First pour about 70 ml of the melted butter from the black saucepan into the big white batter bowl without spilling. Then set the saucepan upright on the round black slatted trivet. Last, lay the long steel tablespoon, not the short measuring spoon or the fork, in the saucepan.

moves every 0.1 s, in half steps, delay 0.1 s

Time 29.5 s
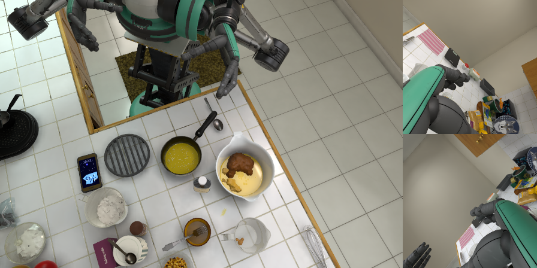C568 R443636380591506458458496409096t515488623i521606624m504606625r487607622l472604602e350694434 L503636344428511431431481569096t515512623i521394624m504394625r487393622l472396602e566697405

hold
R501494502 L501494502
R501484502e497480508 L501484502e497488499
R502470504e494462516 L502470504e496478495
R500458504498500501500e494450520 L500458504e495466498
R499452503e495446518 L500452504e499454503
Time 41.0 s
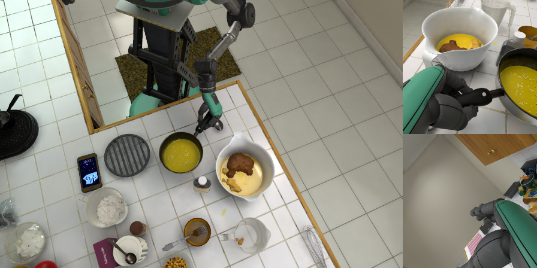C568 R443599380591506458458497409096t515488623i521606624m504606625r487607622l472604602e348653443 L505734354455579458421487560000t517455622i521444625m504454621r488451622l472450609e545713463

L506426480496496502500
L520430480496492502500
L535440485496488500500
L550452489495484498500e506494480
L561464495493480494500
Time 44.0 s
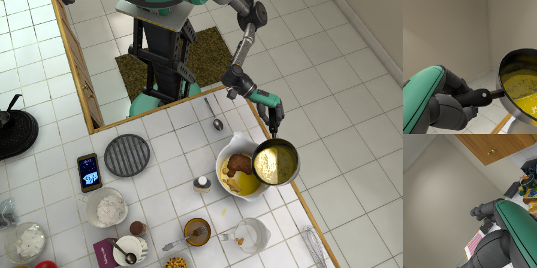C568 R443599380591506458458497409096t515488623i521606624m504606625r487607622l472604602e348653443 L566715346530572437410544508000t516456622i521445625m505454621r488451622l472451608e554707458

hold
hold
hold
hold
hold
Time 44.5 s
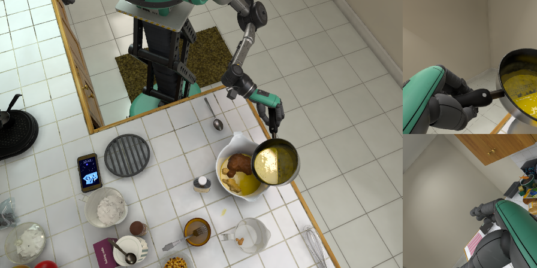C568 R443599380591506458458497409096t515488623i521606624m504606625r487607622l472604602e348653443 L566715346530572437410544508000t516456622i521445625m505454621r488451622l472451608e554707458

hold
hold
Lt499472486
hold
hold
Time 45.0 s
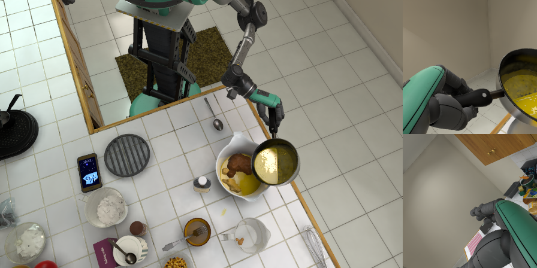C568 R443599380591506458458497409096t515488623i521606624m504606625r487607622l472604602e348653443 L566715346530572437410544508000t516456623i521445625m505454621r488451622l472451608e554707458

hold
hold
hold
hold
hold
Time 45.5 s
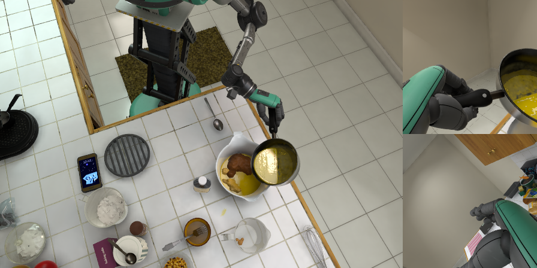C568 R443599380591506458458497409096t515488623i521606624m504606625r487607622l472604602e348653443 L566715346530572437410544508000t515456623i521445625m505454621r488451622l472451608e554707458

hold
hold
hold
hold
hold
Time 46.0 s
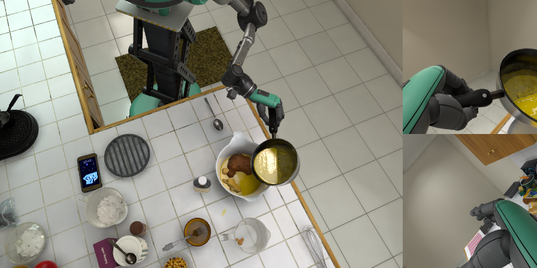C568 R443599380591506458458497409096t515488623i521606624m504606625r487607622l472604602e348653443 L566715346530572437410544508000t515456623i521445625m505454621r488451622l472451608e554707458

hold
hold
hold
hold
hold
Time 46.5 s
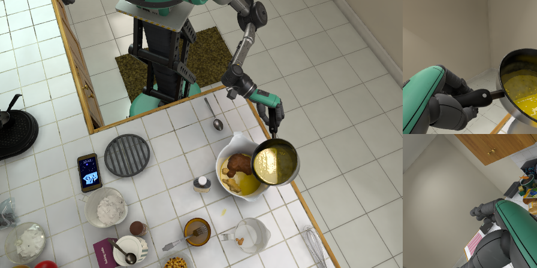C568 R443599380591506458458497409096t515488623i521606624m504606625r487607622l472604602e348653443 L566715346530572437410544508000t515456623i521445625m505454621r488451622l472451608e554707458

hold
hold
hold
hold
hold
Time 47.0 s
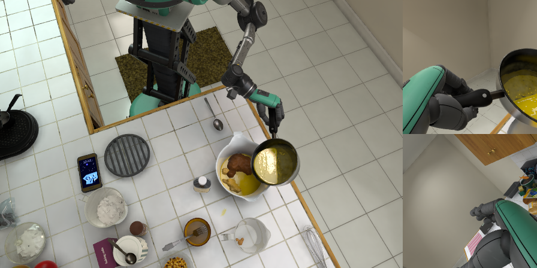C568 R443599380591506458458497409096t515488623i521606624m504606625r487607622l472604602e348653443 L566715346530572437410544508000t515456623i521445625m505454621r488451622l472451608e554707458

hold
hold
hold
hold
Lt500472486i498525487l499500500
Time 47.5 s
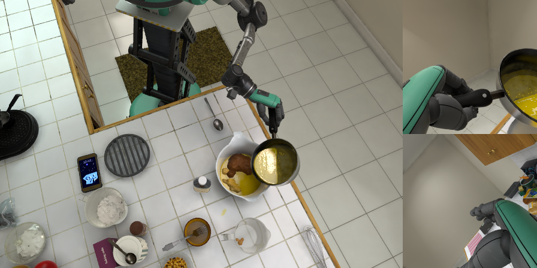C568 R443599380591506458458497409096t515488623i521606624m504606625r487607622l472604602e348653443 L566715346530572437410544508000t515456623i521445625m505454621r488451622l472451608e554707458

hold
hold
hold
hold
hold
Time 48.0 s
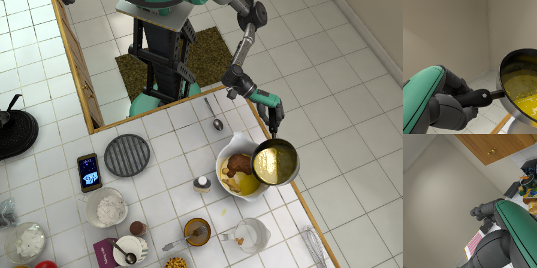C568 R443599380591506458458497409096t515488623i521606624m504606625r487607622l472604602e348653443 L566715346530572437410544508000t515457623i521446624m505454621r488451622l471450608e554707458

hold
Li498524488l502501500
hold
hold
hold
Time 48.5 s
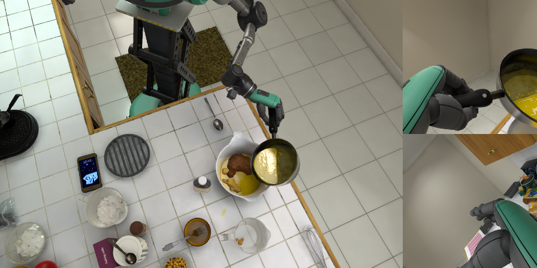C568 R443599380591506458458497409096t515488623i521606624m504606625r487607622l472604602e348653443 L566715346530572437410544508000t516457623i521446624m505454621r488451622l472451608e554707458

hold
hold
hold
hold
hold
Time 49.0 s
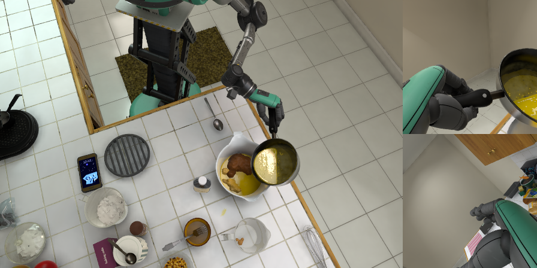C568 R443599380591506458458497409096t515488623i521606624m504606625r487607622l472604602e348653443 L566715346530572437410544508000t516457623i521446624m505454621r488451622l472451608e554707458

hold
hold
hold
hold
hold
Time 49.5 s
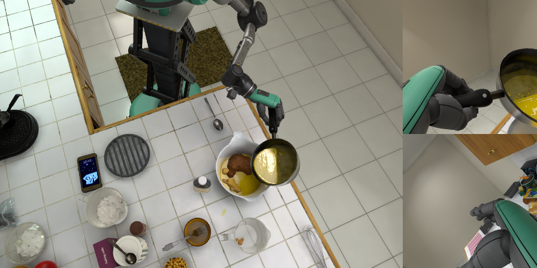C568 R443599380591506458458497409096t515488623i521606624m504606625r487607622l472604602e348653443 L566715346530572437410544508000t516457623i521446624m505454621r488451622l472451608e554707458

hold
hold
hold
hold
Ll499501499
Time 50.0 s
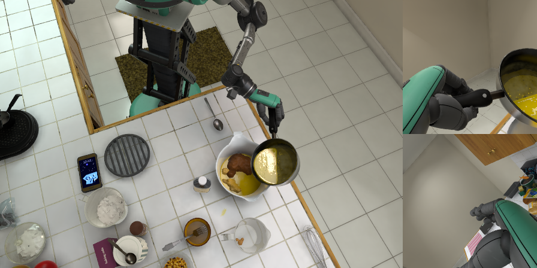C568 R443599380591506458458497409096t515488623i521606624m504606625r487607622l472604602e348653443 L566715346530572437410544508000t516457623i521446624m505454621r488451622l472451608e554707458

hold
hold
hold
hold
hold
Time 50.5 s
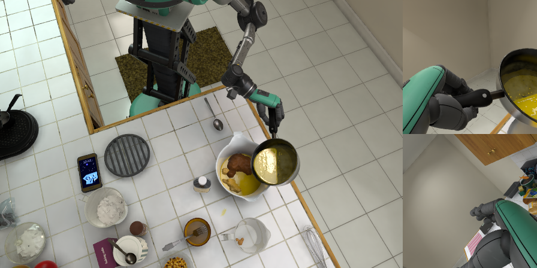C568 R443599380591506458458497409096t515488623i521606624m504606625r487607622l472604602e348653443 L566715346530572437410544508000t516457623i521446624m505454621r488451622l471452608e554707458

hold
hold
Ll502500500
hold
hold
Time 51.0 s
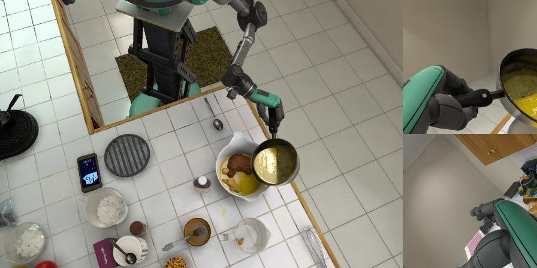C568 R443599380591506458458497409096t515488623i521606624m504606625r487607622l472604602e348653443 L566715346530572437410544508000t515457623i521446624m505454621r488451622l472451608e554707458

hold
hold
hold
hold
Ll500502500
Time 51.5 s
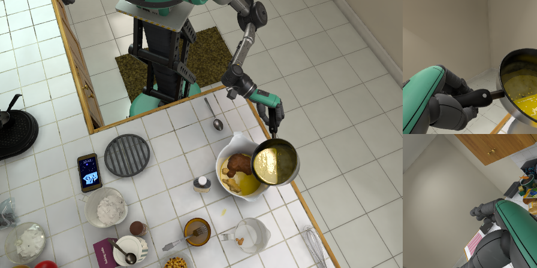C568 R443599380591506458458497409096t515488623i521606624m504606625r487607622l472604602e348653443 L566715346530572437410544508000t515457623i521446624m505454621r488451622l472451608e554707458

hold
hold
Ll500499500
hold
hold
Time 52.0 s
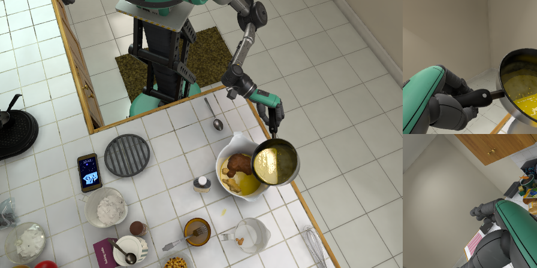C568 R443599380591506458458497409096t515488623i521606624m504606625r487607622l472604602e348653443 L566715346530572437410544508000t516457623i521446624m505454621r488451622l472451608e554707458

hold
Ll501501500
hold
hold
hold
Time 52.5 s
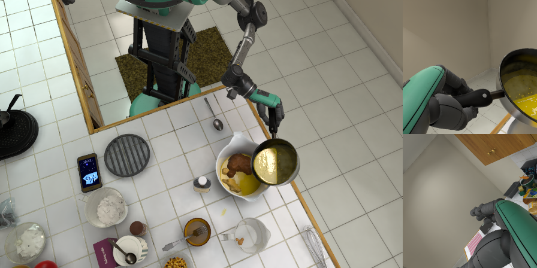C568 R443599380591506458458497409096t515488623i521606624m504606625r487607622l472604602e348653443 L566715346530572437410544508000t516457623i521446624m505454621r488451622l472451608e554707458

hold
hold
hold
hold
hold
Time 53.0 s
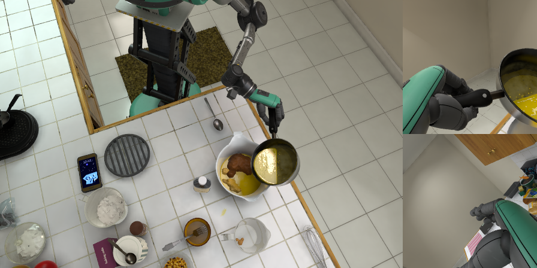C568 R443599380591506458458497409096t515488623i521606624m504606625r487607622l472604602e348653443 L566715346530572437410544508000t516457623i521446624m505454621r488451622l472451608e554707458

hold
hold
hold
hold
hold
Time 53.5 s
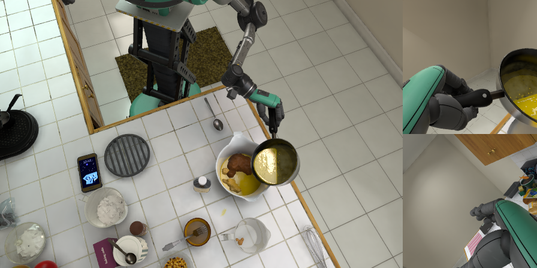C568 R443599380591506458458497409096t515488623i521606624m504606625r487607622l472604602e348653443 L566715346530572437410544508000t516457623i521446624m505454621r488451622l472451608e554707458

hold
hold
hold
hold
hold
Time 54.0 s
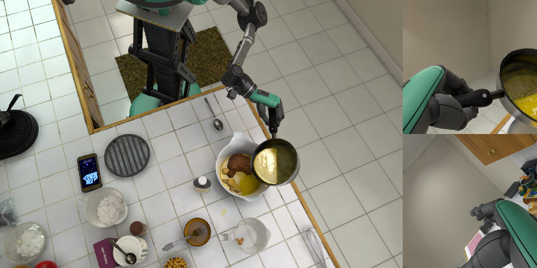C568 R443599380591506458458497409096t515488623i521606624m504606625r487607622l472604602e348653443 L566715346530572437410544508000t516457623i521446624m505454621r488451622l472451608e554707458

hold
hold
hold
hold
L496494502
